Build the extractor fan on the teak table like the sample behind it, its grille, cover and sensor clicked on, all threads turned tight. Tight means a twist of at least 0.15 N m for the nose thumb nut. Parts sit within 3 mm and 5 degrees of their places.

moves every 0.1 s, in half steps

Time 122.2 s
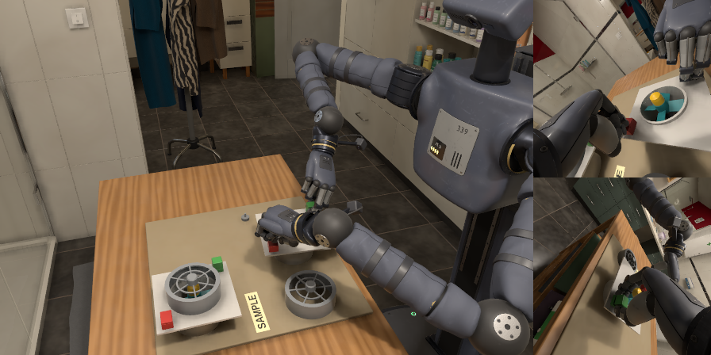C531 R527665490462592490514495401015t512531624i523560624m506562624r490543556l478542551e529599595 L503662455473592529561540432000t521456580i517453624m506456574r490460566l478461560e592651383

R496532501 L496516501i499495502
R496534501
R494534502
R494532502 L494516500i500499500
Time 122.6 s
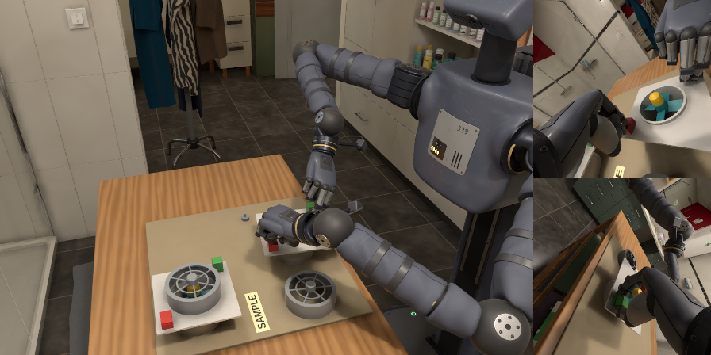C531 R527665490462592489514494401015t511531623i523560624m506561624r490543556l478542551e529600595 L503662456473592529561540432000t521456580i517450625m506456574r490460566l478461560e593651383

R492524503 L494518500
R494516502 L496520499i500499500
R494514502 L496526499
L496534499
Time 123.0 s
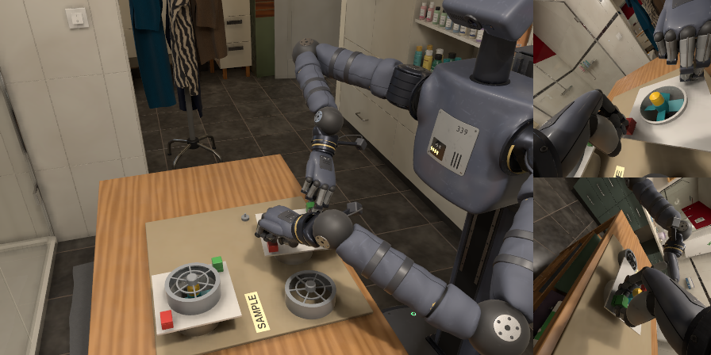C531 R527665490463592490514495401015t512531623i523560625m506562624r490543556l478542551e529600595 L503662456472591530561541432000t521456580i517452625m506456574r490460566l478461560e593651383

L497540499i499497501
L498546501
L496546501
L494544502i500500499
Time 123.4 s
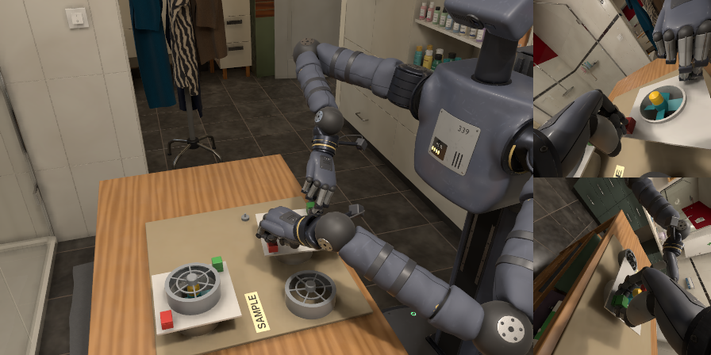C531 R527665490462592490514495401015t512531623i523560625m506562624r490543556l478542551e529600595 L503662455471591530561542433000t521456580i517449625m506456574r490460566l478461560e594652383

R494510502 L492530503i500502499
R494506502 L492514503
R494502502 L494506502i500502499
R496498501 L498500501
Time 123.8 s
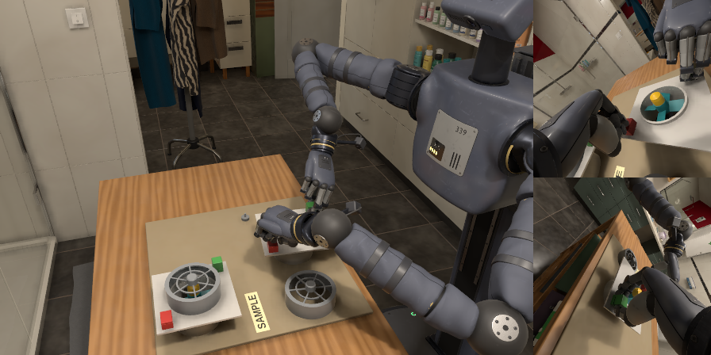C531 R527664491464593491514495401015t513532624i523561625m507562625r490543556l478542551e529599595 L503662456473592529562540432000t521456580i517453624m506456574r490460566l478461560e592651383

R498498501 L500496500
L500492500
hold
R500498500 Li500499500
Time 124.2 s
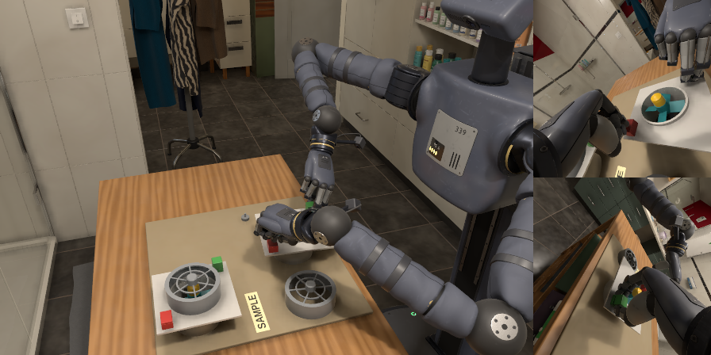C531 R527664491464593491514496401015t513531624i524561625m507562625r490543556l478542551e529599595 L503661456474592529562539432000t521456580i518454624m506456574r490460566l478461560e592650383

hold
hold
R500500500500502500500t503523492i498490496m499489495 L501486497500502500500i500499500
Rt501508498i499497499m500496499 L505472490
Rt500499500i500501500m500501500 L520466467503506501500
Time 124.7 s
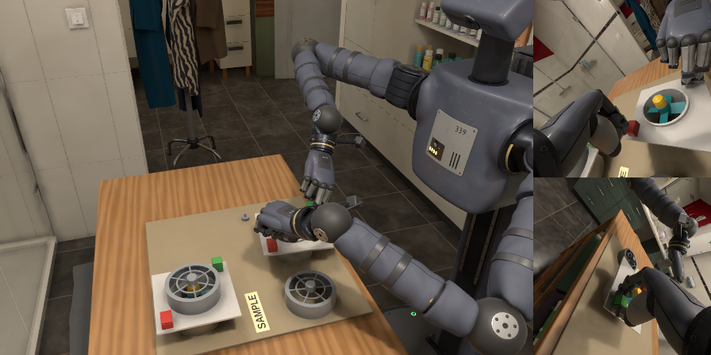C531 R527664491464593491513496401016t513531624i523561625m507563625r490543556l478542551e529599595 L503657455474592529561539431000t521456580i518455623m506456574r490460566l478461560e591649382

R500496500t500498500i500502500m500502500 L535468443503510501500i499497501
R501482497500498500500t500497500i500503500m500503500 L542472427503512501500
R501466496t500497500i500504500m500504500 L544476422503512503500i500498501
R498444484501492497500t501489500i500512500m500512500r500500503l500498504e498458490 L544480422503512503500
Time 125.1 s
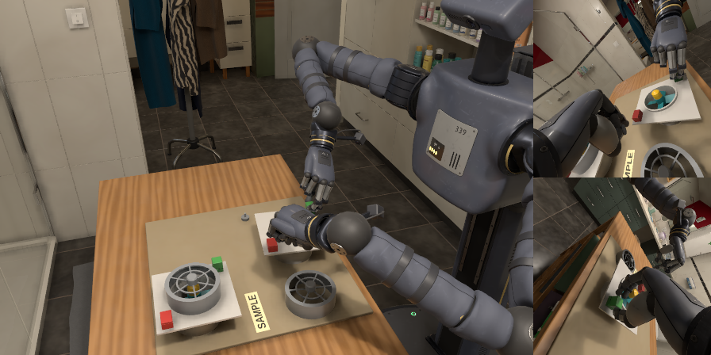C531 R527660490464593491514495401023t513527624i523564625m507566625r490543556l478542551e530597595 L511651440475591533555542427000t521456580i517454624m506456574r490460566l478461560e601646374

R497432467502484495500t502487500i500513500r500499504l500499503e490442472 L544480422503514501500i500498501
R495444440502480495500t502491500r500498507l501498506e472442440 L545482420504514501500
R494466417504478494500m499503500r500499504l501499503 L545482420504512501500
R491490405504478494500r500500504l500500502 L542482423502512499500
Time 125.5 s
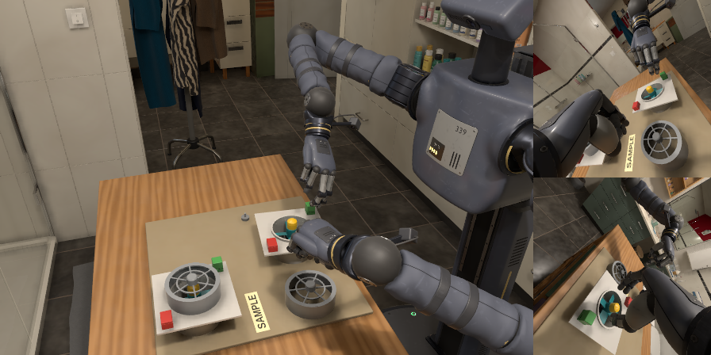C531 R525649478469594488528497404046t515516624i523577625m507576625r490541562l479539556e524585583 L521646423476590538547545424000t521456580i518453624m506456574r490460566l478461560e612643367

R493506403502480495500r500500502l500500502 L538484429502512499500
R494518407502480495500r500500502 L531486444503510501500
R493524409502478495500r500500502 L524490460
R493530409502478495500r500500502l500500502e473526401 L511496479500504500500
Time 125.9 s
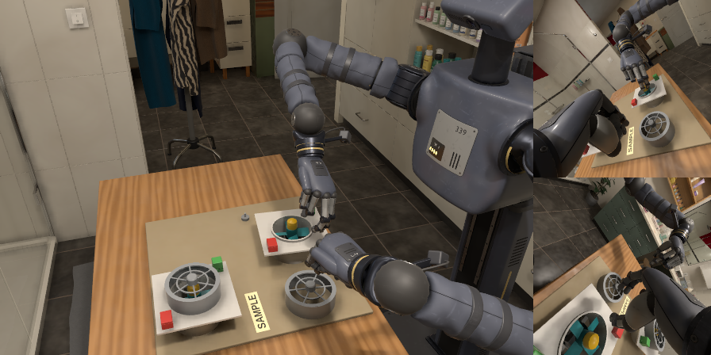C531 R524651459474596486541498409046t515516624i523577625m506577625r490541564l478539558e515585560 L528643411478589541541546421000t521456580i518453624m506456574r490460566l478461560e618641365

R493536411503480497500e479534401
R493542415503480497500r500499501e484544410
R494546425503480497500
R495542446503484497500 L501498502
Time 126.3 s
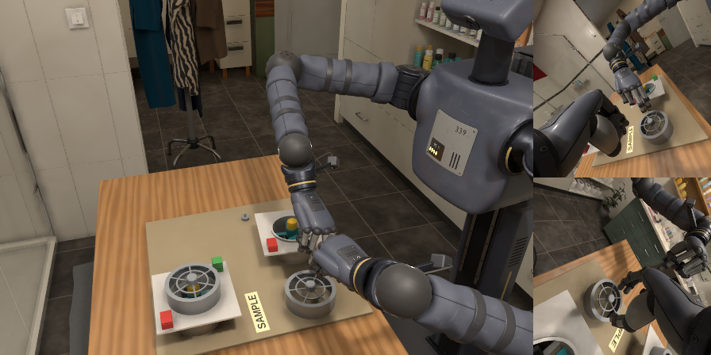C531 R522661438481597486557499418046t515516624i523577625m506577625r490540566l478539559e511595540 L528643409479589541540546421000t521456580i518453624m506456574r490460566l478461560e618641365

R497536467502490499500
R499520485500494500500
hold
hold
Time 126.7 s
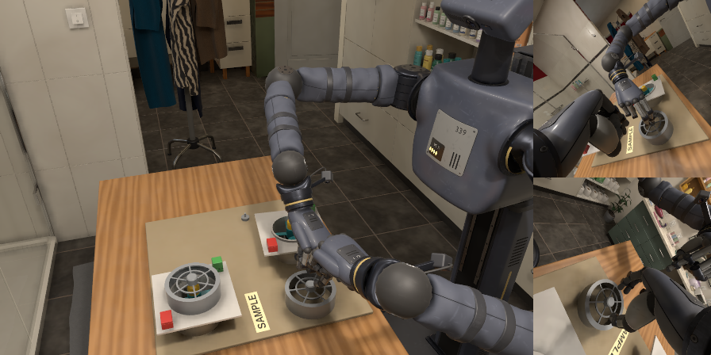C531 R522666433483597486561500421046t515516624i523577625m506577625r490540566l478539560e510600534 L528643409479589541540546421000t521456580i518453624m506456574r490460566l478461560e618640365

hold
R500510500t500504500i500497500m500496500
R500520500t500505500i500496500
R500526500i500496500m500495500
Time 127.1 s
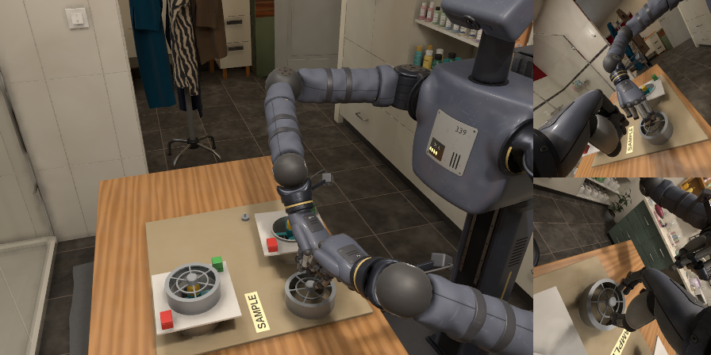C531 R522668433482597486561500421041t515518624i523575625m506574625r490540566l478539560e510602534 L529643409479589541540546421000t521456580i518453624m506456574r490460566l478461560e618640365

R500528500t500504500i500496500m500495500
R500524500t500504500i500496500
R500516500i500496500m500496500
R500508500t500504500i500496500m500496500
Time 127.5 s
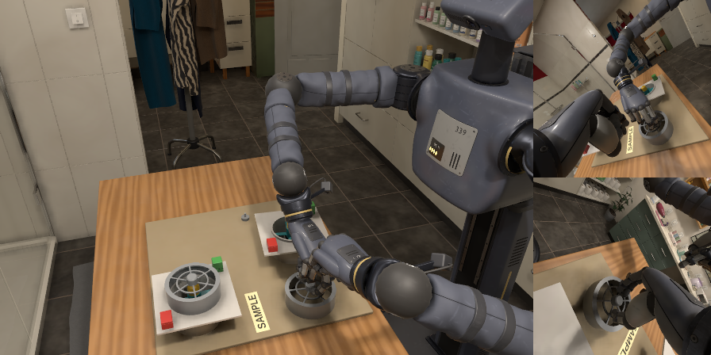C531 R522673433482597486561500421031t515523624i523570625m506569625r490540566l478539560e510605534 L528643409479589541540546421000t521456580i518453624m506456574r490460566l478461560e618640365

Rt500504500i500496500m500496500
Ri500496500m500496500
Rt500505500i500496500m500495500
Rt500505500i500496500
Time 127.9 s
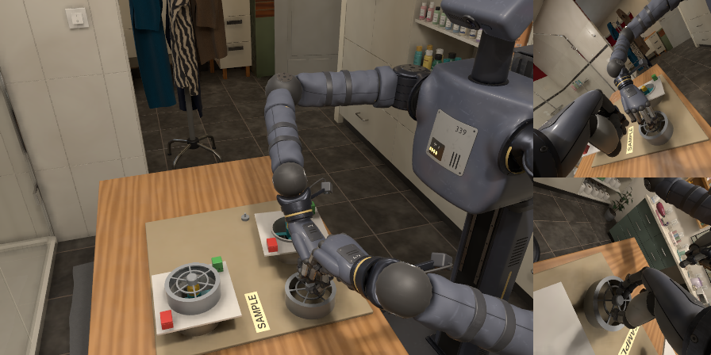C531 R522673433482597486561500421025t515524625i523565625m506564625r490540566l478539560e510605534 L529643409479589541540546421000t521456580i518453624m506456574r490460566l478461560e618640365

Rt500506500i500496500m500495500
Rt501506500i500501500m500501500
R501502502500502500500t501506500
Rt501507500
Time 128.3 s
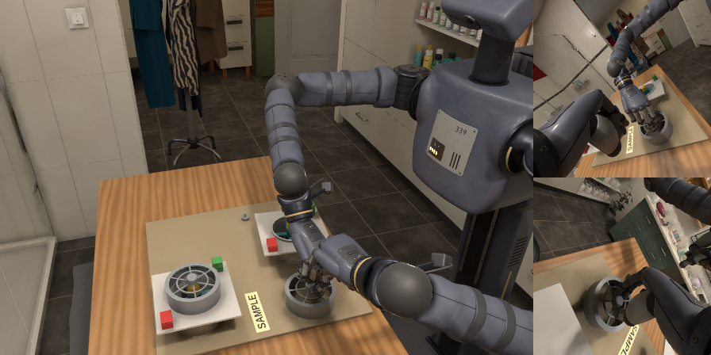C531 R522673433482597486561500421020t514529625i523565625m506563625r490540566l478539560e510604534 L529643409479589541540546421000t521456580i518453624m506456574r490460566l478461560e618640365

Rt501507500
R500500500t501508499
R500484500t501509499e501484502
R500464500499504498500t501506498i500498500m500497499 Le503494497
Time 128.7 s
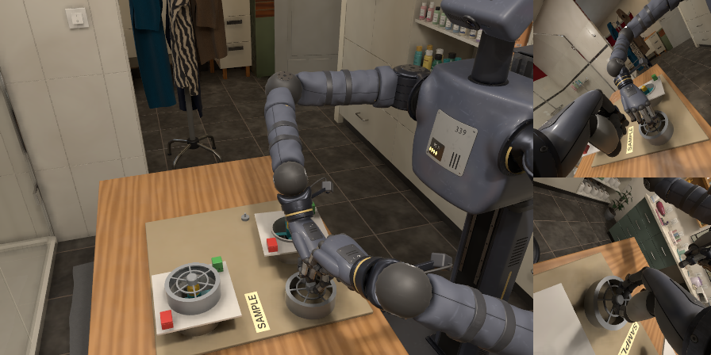C531 R522672434482597486560500420017t514534625i524567625m506565626r490540566l478539560e510603534 L528643409479589541540546421000t521456580i518453624m506456574r490460566l478461560e618641365

R500436506500510500500t501511496i499493498m500493497r500500498l501500498
R499414515500516500500t502517494i499489497m500489496r500500497
R494408525500518500500t502519493l501500497
R492410537500520500500r500500497e511434547
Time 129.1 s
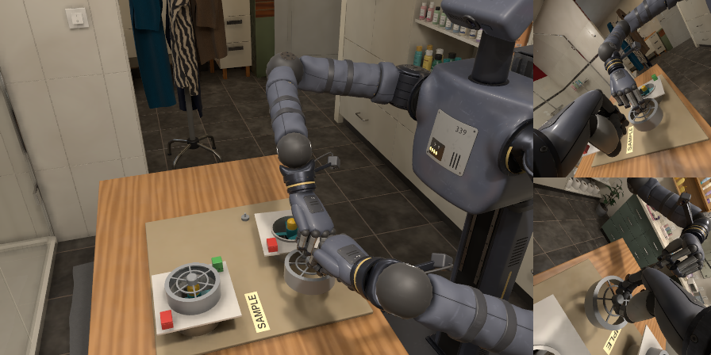C531 R521657436481597488553500415014t515535625i524565625m506563625r490540564l479540558e511591539 L529643409479589541540546421000t521456580i518453624m506456574r490460566l478461560e618640364

R489418553500520500500r500500497l501500498e514440561
R485430565500518500500r500500497l500500498e516452573
R484446578500518500500r500500497l500500498e518466585 L501500502
R481464588500520500500e521480588
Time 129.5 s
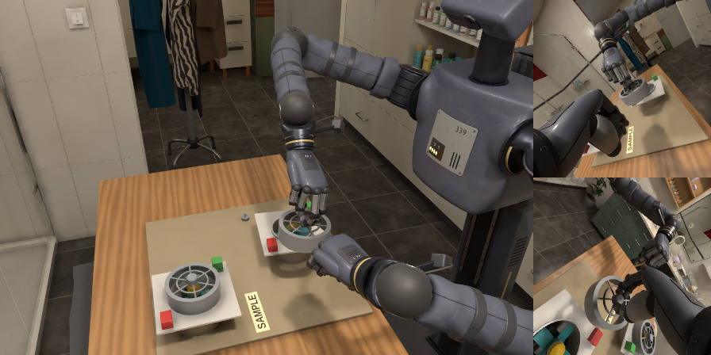C531 R518639451479597491538499408014t515535624i524565625m506563625r490540561l479540555e515580555 L529643409479589541540546421000t521456580i518453624m506456574r490460566l478461560e618640364

R479492590502520499500r500501497l500501498e523494592
R481516588501518497500e522508585
R484542574500518500500
R489562557500518500500r499501498l500501498
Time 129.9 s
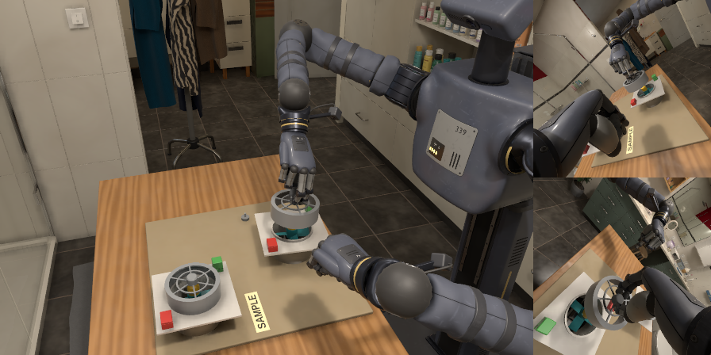C531 R515642470478597493524499403014t515535624i524565625m506563625r490541558l479541553e520581574 L529643409479589541540546421000t521456580i518453624m506456574r490460566l478461560e618640364

R493562532502514499500
R496550512502510499500
R499530503t501518493r500502499
hold
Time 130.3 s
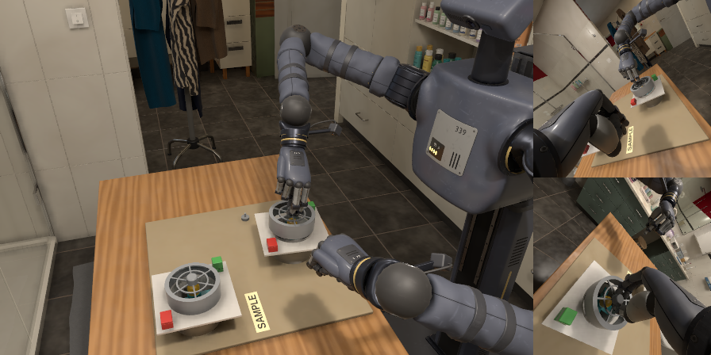C531 R514652474478598496517500401014t515535624i524565625m506563625r490541556l478541551e520585577 L528643409479589541540546421000t521456580i518453624m506456574r490460566l478461560e618640364

hold
hold
hold
R498500501501494496500
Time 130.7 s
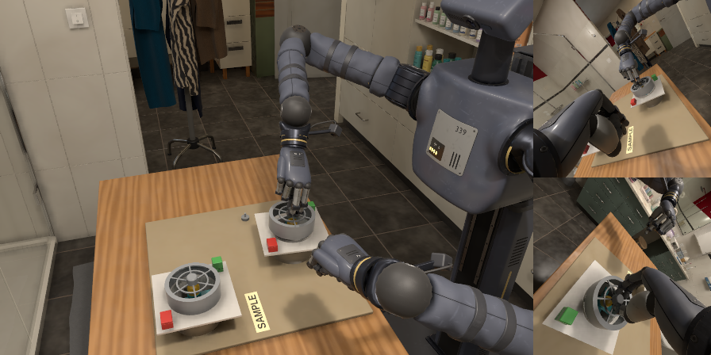C531 R514653474478597496517500401014t515535624i524565625m506563625r490543556l478541551e520585577 L529643409479589541540546421000t521456580i518453624m506456574r490460566l478461560e618640364

R498500501501490491500
R499502503500492494500
R499504503
R500506500
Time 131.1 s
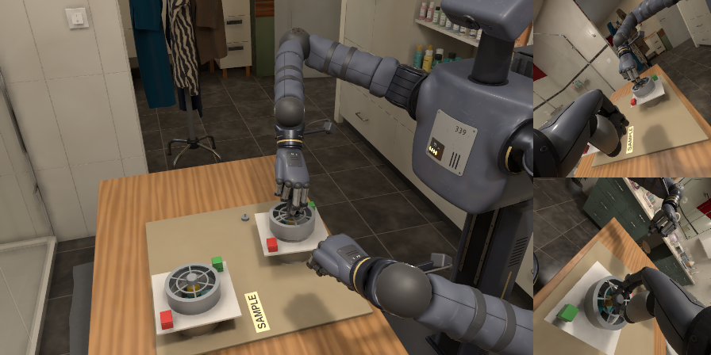C531 R513654475482598495522499402014t515535624i524565625m506563625r490543556l478541551e520587577 L528643409479589541540546421000t521456580i518453624m506456574r490460566l478461560e618640364

R502508499
R500510500
R500508500
R500506500
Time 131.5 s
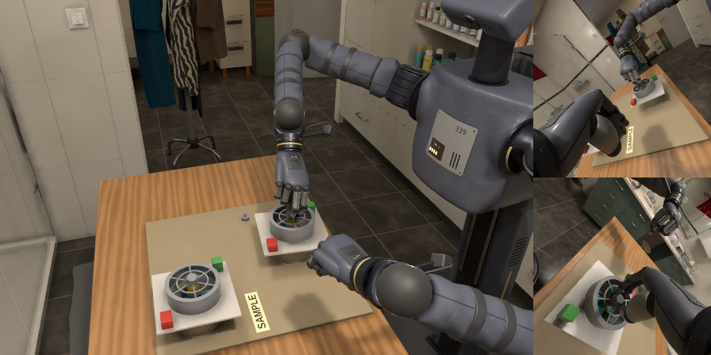C531 R513655475482598495522499402014t515535624i524565625m506563625r490543556l478541551e520588577 L528643409479589541540546421000t521456580i518453624m506456574r490460566l478461560e618640364

R500504500
R500502500
hold
hold
R500508500t502525490i498487495m499488494e499498498
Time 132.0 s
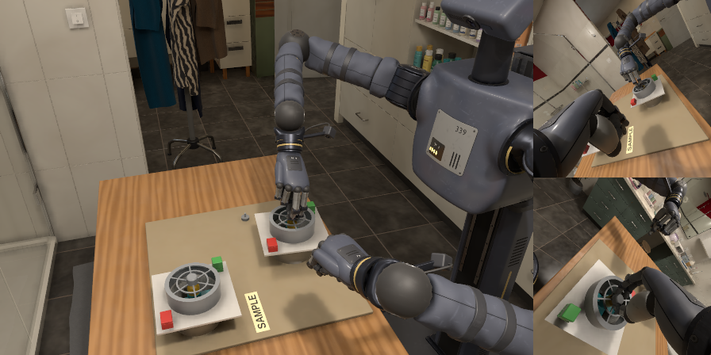C531 R513656475482598495522499402014t515535624i524565625m506563625r490543556l478541551e520588577 L529643409479589541540546421000t521456580i518453624m506456574r490460566l478461560e618640364

R500516500t502526489i498486495m499487494e498498494
R500522500t502527489
R500528500t503527489
R500534500t505528488i498488497
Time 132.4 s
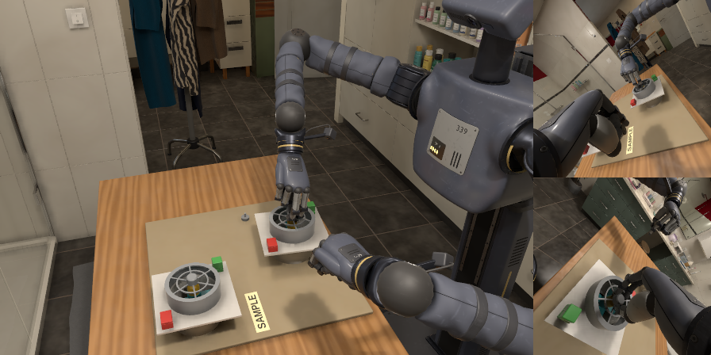C531 R514657475481598494522498402012t513535624i524563624m505562624r490543556l478541551e519588576 L529643409479589541540546421000t521456580i518453624m506456574r490460566l478461560e618640364

R498538501503500497500
R498538501
R498538501
hold
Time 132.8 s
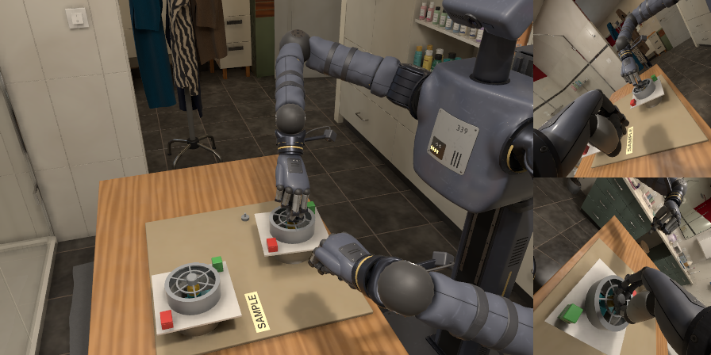C531 R514658475481598493521497402012t512535624i524563624m505561623r490543556l478541551e519589576 L529643410479589541540546421000t521456580i518453624m506456574r490460566l478461560e618640364

R498534501
R498522501
R498510501
R500500500
R500494500
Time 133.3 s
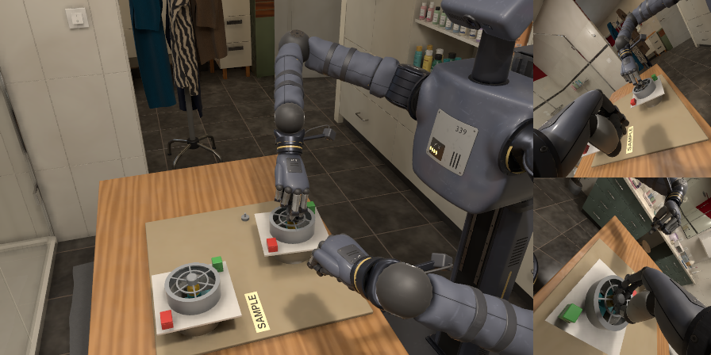C531 R513657475483598495522499402012t513535624i525564625m505561624r490543556l478541551e519589576 L529643409479589541540546421000t521456580i518453624m506456574r490460566l478461560e618640364

R500492500
hold
hold
hold
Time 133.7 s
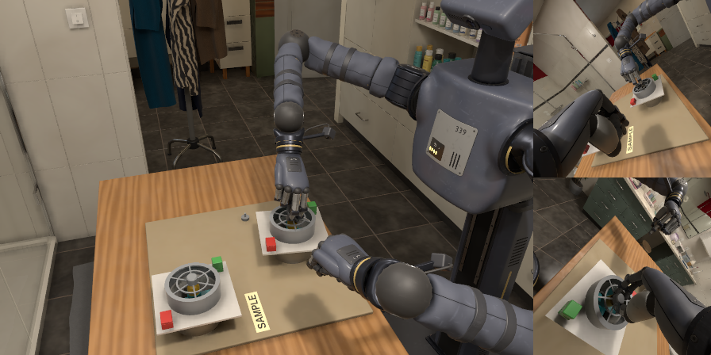C531 R513657475483598495522499402012t514536624i525565625m505562624r490543556l478541551e519588576 L529643409479589541540546421000t521456580i518453624m506456574r490460566l478461560e618640364

Rt503527488i497486495
hold
hold
R502504499
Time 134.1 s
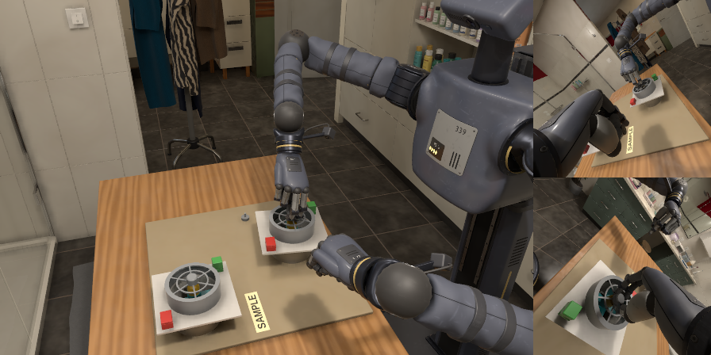C531 R513657475483598495522499402012t514536624i525565625m505562624r490543556l478541551e519588577 L528643409479589541540546421000t521456580i518453624m506456574r490460566l478461560e618640364

R502514499
R503522501
R503530501
R504536499i498489497e495506493
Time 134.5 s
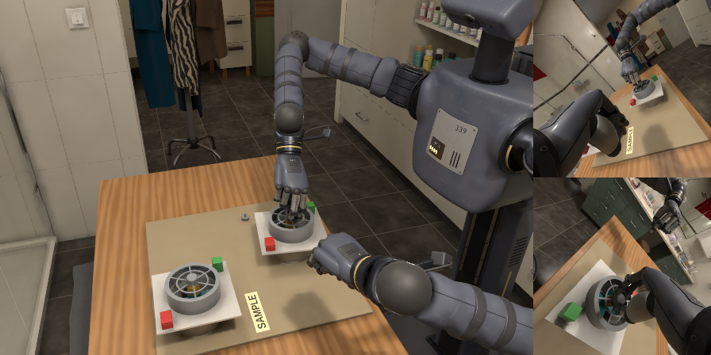C531 R513658475482598494521498402012t512535624i524563624m505560623r490543556l478541551e519589577 L529643410479589541540546421000t521456580i518453624m506456574r490460566l478461560e618639364

R504542499
R504544499
R503544501
R503544501
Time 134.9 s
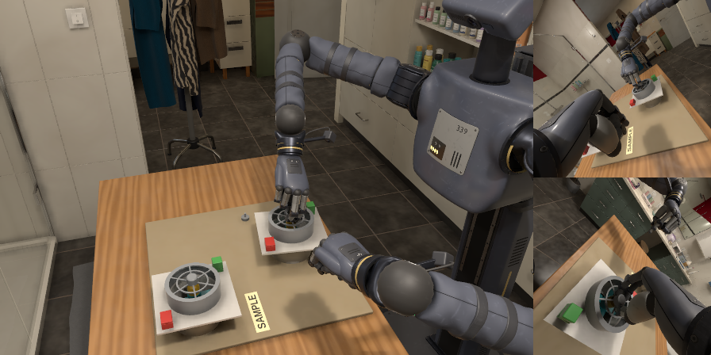C531 R513658474481598493521497402012t511534624i524561624m505559622r490543556l478541551e519589576 L529643410479589541540546421000t521456580i518453624m506456574r490460566l478461560e618640364

R503540501
R503526503
R503510503t508531488m501492499
R503498501
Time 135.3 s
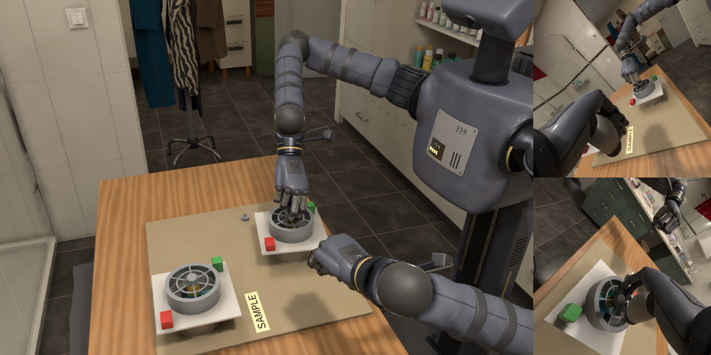C531 R513658474482598494521498402012t511534624i524562625m505559622r490543556l478541551e519589576 L529643409479589541540546421000t521456580i518453624m506456574r490460566l478461560e618640364

R504490501
R504490501
Rt503528488i497487495m499489495
Rt502526488i496485494
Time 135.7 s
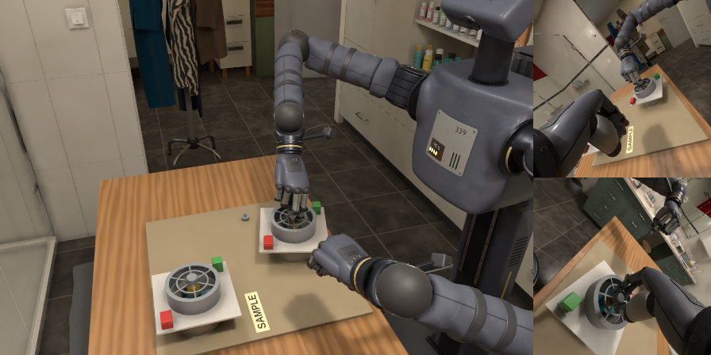C531 R513657474483598495522499402012t515536624i525565626m506561624r490543556l478541551e519589576 L529643409479589541540546421000t521456580i518453624m506456574r490460566l478461560e618640364

hold
hold
Rt501526489
hold
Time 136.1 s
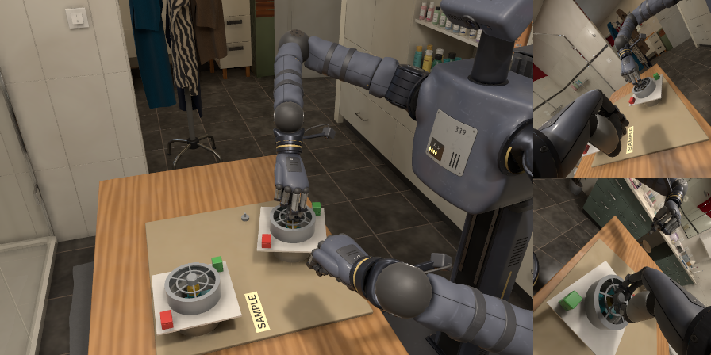C531 R513657475483598495522499402011t514536624i524566625m505560623r490543556l478541551e519588576 L528643409479589541540546421000t521456580i518453624m506456574r490460566l478461560e618640364

hold
hold
hold
Rt500525489m501489495
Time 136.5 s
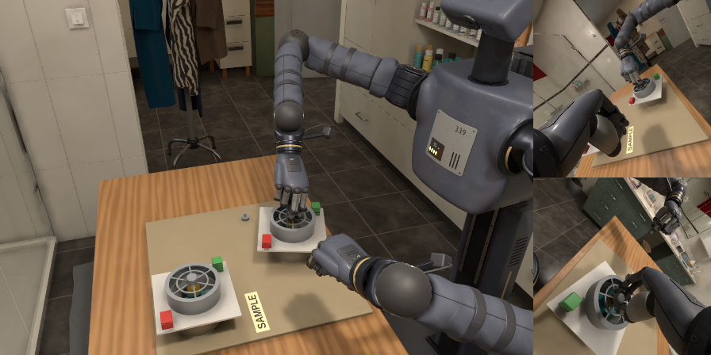C531 R513657475483598495522499402011t514536624i524565625m505560623r490543556l478541551e519588576 L528643409479589541540546421000t521456580i518453624m506456574r490460566l478461560e618640364

hold
R499500504
R498504507
R500504506
